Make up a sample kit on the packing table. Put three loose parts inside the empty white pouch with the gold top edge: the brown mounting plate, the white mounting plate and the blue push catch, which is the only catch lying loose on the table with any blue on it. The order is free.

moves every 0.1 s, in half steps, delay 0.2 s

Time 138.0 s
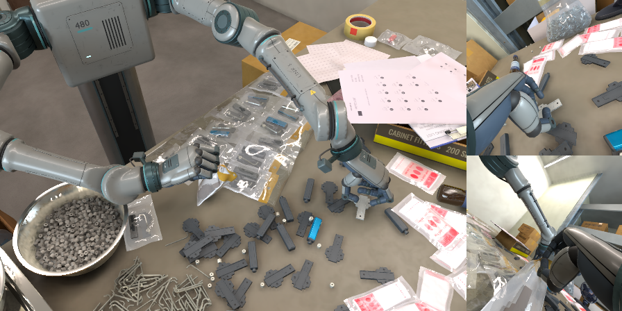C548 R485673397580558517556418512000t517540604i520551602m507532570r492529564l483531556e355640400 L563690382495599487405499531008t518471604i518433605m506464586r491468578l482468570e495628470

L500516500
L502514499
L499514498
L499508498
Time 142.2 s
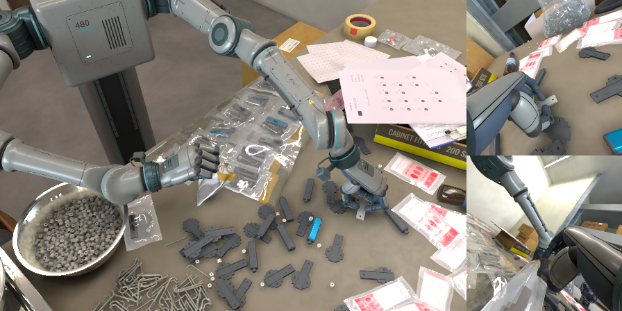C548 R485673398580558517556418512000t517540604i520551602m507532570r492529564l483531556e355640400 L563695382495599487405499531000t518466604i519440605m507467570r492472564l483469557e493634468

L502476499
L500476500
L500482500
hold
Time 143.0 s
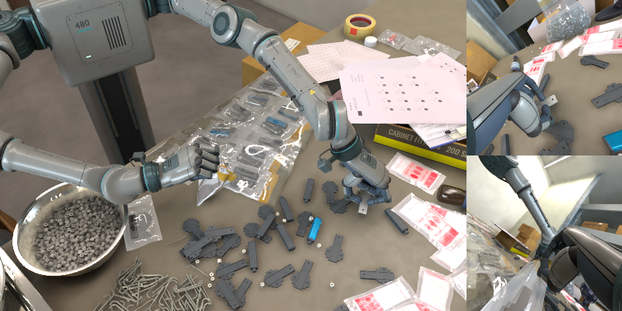C548 R485673397580558517556418512000t517540604i520551602m507532570r492529564l483531556e355640400 L562688382495599487405499531000t518466604i519440605m507467570r492472564l483469557e494629469

L487484501499500503500
L479476503498502505500
L473468504494506511500e523450531
L469460505490508518500e528454542
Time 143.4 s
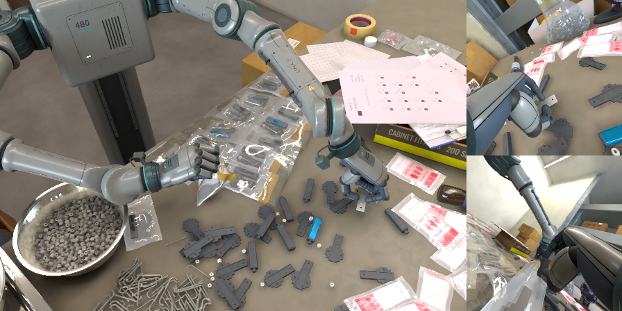C548 R485673397580557517556418512000t517540604i520551602m507532570r492529564l483531556e355640400 L560686382494599486405499531000t518466604i519440605m507467570r492472564l483469557e495625470

L466456507486512526500
L461452507484514532500t499496497i502507496
L458452508479516536500t499495496i502508495
L456456509478518539500t499494495i502509494
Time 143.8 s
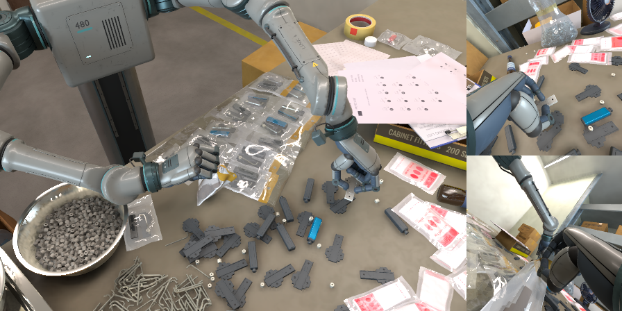C548 R485673397580557517556418512000t517540604i520551602m507532570r492529564l483531556e355640400 L551675383475594478409485539000t518466604i519440605m507467570r492472564l483469557e503613482

L454460510479520540500t499493495i501510494
L451466509479520540500t500492494i501511493
L448472511478518539500t500491494
L445474510476518539500
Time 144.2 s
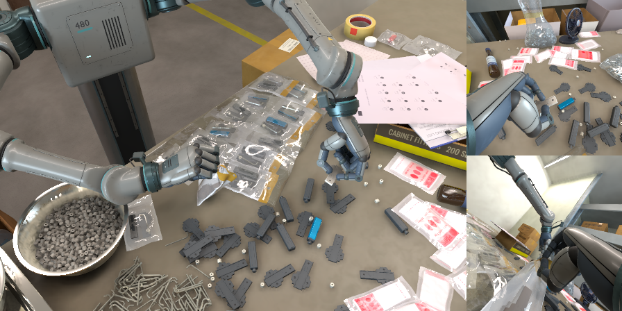C548 R485673397580557517556418512000t517540604i520551602m507532570r492529564l483531556e355640400 L541666385450581470421471553000t517466605i519440604m507467570r492472564l483469557e508612490

L443478511476518539500
L441482511477520541500
L441482510479520540500
L442482509479520540500
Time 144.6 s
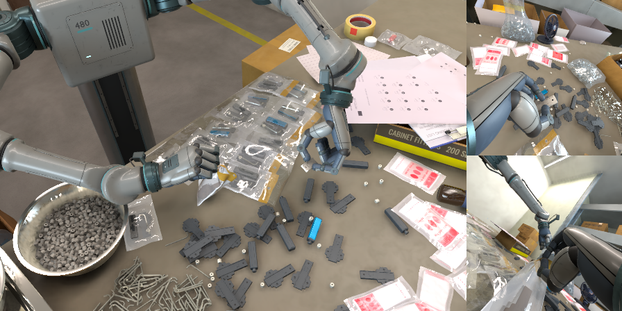C548 R485673398580557517556418512000t517540604i520551602m507532570r492529564l483531556e355640400 L528659387426558466439461569000t517466605i519440604m507467570r492472564l483469557e513616499

L441482510478518539500
L440484508476518539500e507542516
L437486507476518539500e507550510
L437490507478520539500
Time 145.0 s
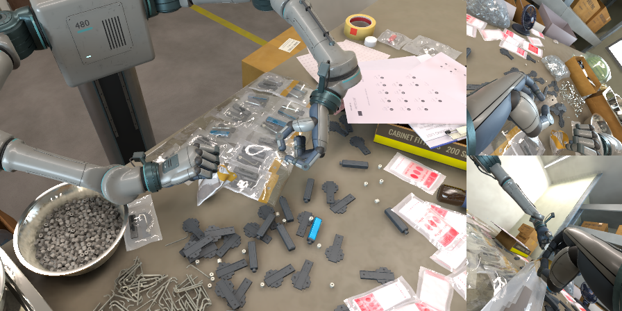C548 R485673398580558517556418512000t517540604i520551602m507532570r492529564l483531556e355640400 L514654389409528471461459583000t517466605i519440604m507467570r492472564l483469557e515623504

L434498506478520539500
L433506502478518539500
L438518500481516535500
L446528498485512529500
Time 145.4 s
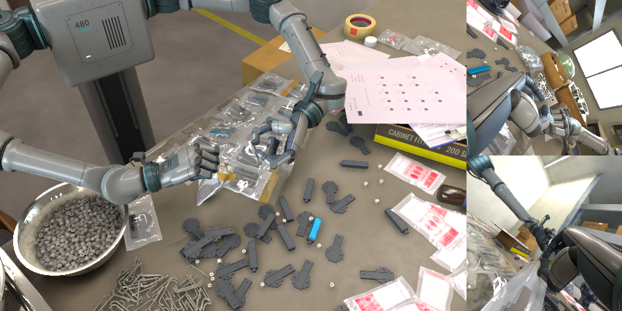C548 R485673397580557517556418512000t517540604i520551602m507532570r492529564l483531556e355639400 L500650391401497483485466593000t517466605i519440604m507467570r492472564l483469557e516633505

L459530497489510520500
L472526497492506512500t500493494i502510494
L484520499496504506500t500496496i502507496m500500499
L493514499t499497497i501506497
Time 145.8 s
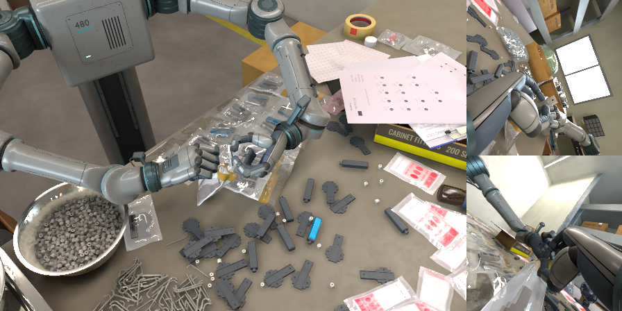C548 R485673397580558517556418512000t517540604i520551602m507532570r492529564l483531556e355639400 L489655391403477493499475597000t517466605i519440604m507467570r492472564l483469557e514642501

L497508499
hold
Lt500497497
hold
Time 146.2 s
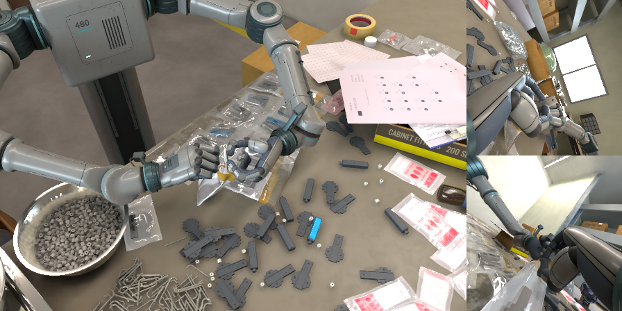C548 R485673398580558517556418512000t517540604i520551602m507532570r492529564l483531556e355639400 L487657391403475494501476597000t517465604i519440605m507468570r492472564l483469557e513644500

hold
R497500499 L496500500
R493498499 L491498500501498502500
R488496499e495486498 L488496497499498503500
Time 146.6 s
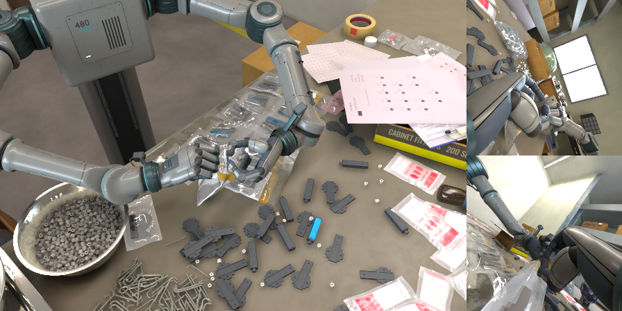C548 R485673397580558517556418512000t517540604i520551602m507532570r492529564l483531556e355640400 L487657391403475494501476597000t518465604i519440605m507468570r492472564l483469557e513644500

R488494497e495484498 L484494499499500503500
R486496498e493486499 L484494499
R486496498e493486499 L484496499501498502500
R488496499e493486499 L487496500
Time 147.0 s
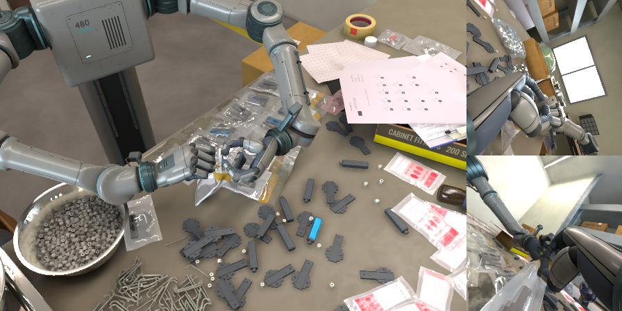C548 R483672397580558517556418512000t517540604i520551602m507532570r492529564l483531556e353637400 L484656391404474494500476597000t518465604i519440605m507468570r492472564l483470557e514644501

R491496500e497490499 L491498500501500502500
L496498500
hold
R500502500
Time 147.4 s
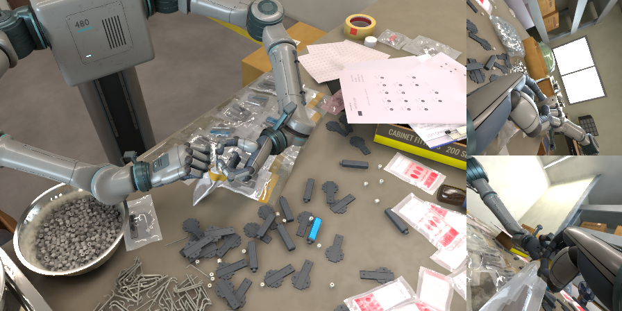C548 R481671397580557517556418512000t517540604i520551602m507532570r492529564l483531556e351635400 L482655391404473493500475597000t518465604i519440605m507468570r492472564l483469557e514644502

hold
hold
R500500500 L499508503499500503500
L498518505500498504500
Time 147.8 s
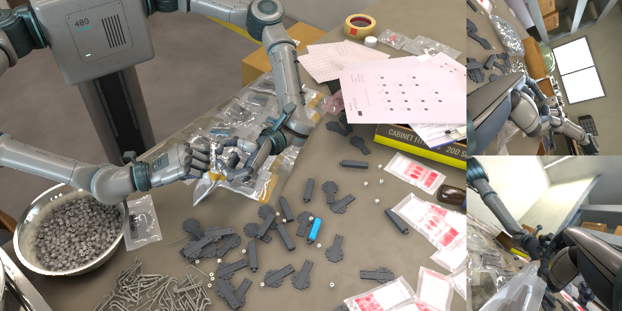C548 R481671397580558517556418512000t517540604i520551602m507532570r492529564l483531556e351634400 L482655391404473493500475597000t518465604i519440605m507468570r492472564l483470557e514644501

L499524507497498503500t500496497i501507496m500500501
L499522507497500503500
L498520505497500503500
L499520503
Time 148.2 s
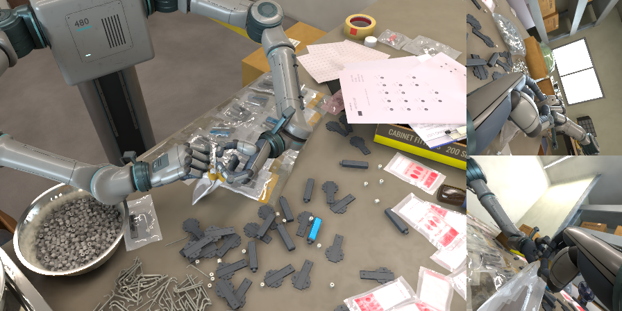C548 R481671397580558517556418512000t517540604i520551602m507532570r492529564l483531556e351634400 L482659392405470493500477597000t518465604i519440605m507468570r492472564l483470557e514646502

L498518501502500499500
L498514501505502496500
L498508501
L500504500
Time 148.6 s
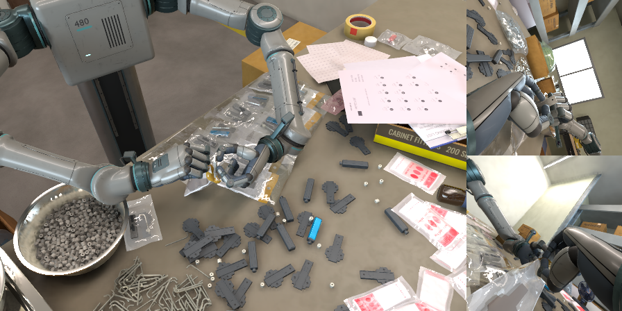C548 R481671397580558517556418512000t517540604i520551602m507532570r492529564l483531556e351634400 L481663393405470493500476597000t518465604i519440605m507468570r492472564l483469557e513648502

hold
hold
hold
hold
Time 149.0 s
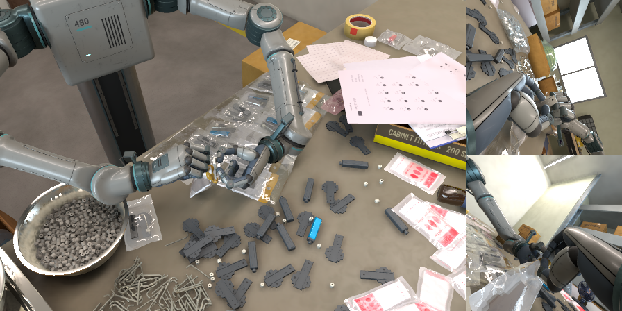C548 R481671397580558517556418512000t517540604i520551602m507532570r492529564l483531556e351634400 L481664393405471493501476597000t518465604i519440605m507468570r492472564l483470557e513647501

hold
hold
hold
hold
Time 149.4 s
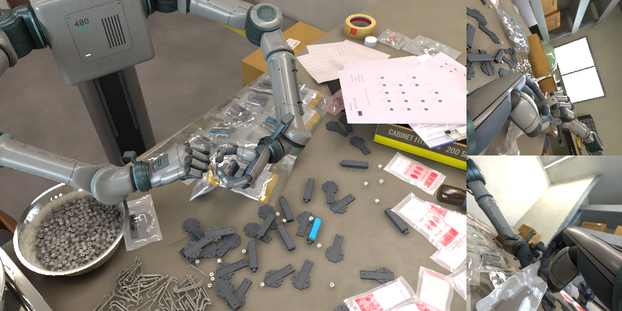C548 R481671397580558517556418512000t517540604i520551602m507532570r492529564l483531556e351634400 L481664393405471493501476597000t518465604i519440605m507468570r492472564l483469557e513647501

hold
hold
hold
hold
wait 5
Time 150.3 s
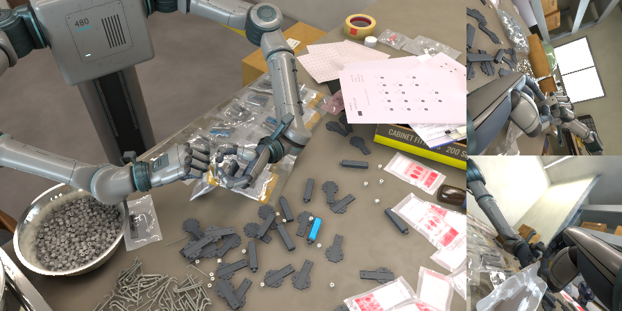C548 R481671397580558517556418512000t517540604i520551602m507532570r492529564l483531556e351634400 L481664393405471493501476597000t518465604i519440605m507468570r492472564l483469557e513647501

hold
hold
hold
hold
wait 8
